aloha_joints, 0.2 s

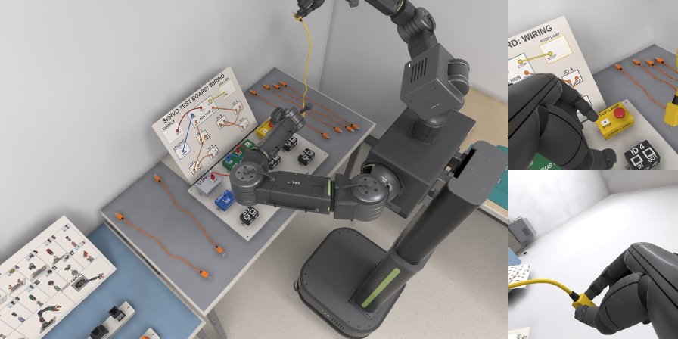R joints 100 49 -66 85 138 -54 -52, 547 -115 1392, 36 60 -71, 0 77 64, 2, tips 13 28 104, 13 47 106, 6 38 53, -8 36 47, -18 35 43. L joints 83 34 -96 116 43 -58 99, 496 -18 1026, -4 -42 -91, -100 9 0, 22, tips 12 -15 104, 13 -63 106, 6 -37 62, -9 -34 55, -18 -33 50. Torso joints 790. Base. Camera -21 725 2067, 37 -40 -84, -75 -66 -2
[1.457, 0.602, -1.668, 2.029, 0.759, -1.007, 1.725, 0.28, 0.012, -0.015, 0.104, 0.013, -0.063, 0.106, 0.006, -0.037, 0.062, -0.009, -0.034, 0.055, -0.018, -0.033, 0.050, 1.754, 0.862, -1.145, 1.484, 2.415, -0.951, -0.916, 0.03, 0.013, 0.028, 0.104, 0.013, 0.047, 0.106, 0.006, 0.038, 0.053, -0.008, 0.036, 0.047, -0.018, 0.035, 0.043, 0.790, 0.000, 0.000, 0.000]

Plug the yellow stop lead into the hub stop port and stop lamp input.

[1.457, 0.602, -1.668, 2.029, 0.758, -1.007, 1.725, 0.28, 0.012, -0.015, 0.104, 0.013, -0.063, 0.106, 0.006, -0.037, 0.062, -0.009, -0.034, 0.055, -0.018, -0.033, 0.050, 1.754, 0.862, -1.145, 1.484, 2.416, -0.951, -0.915, 0.00, 0.016, 0.047, 0.097, 0.017, 0.028, 0.097, 0.006, 0.038, 0.053, -0.008, 0.036, 0.047, -0.018, 0.034, 0.043, 0.790, 0.000, 0.000, 0.000]
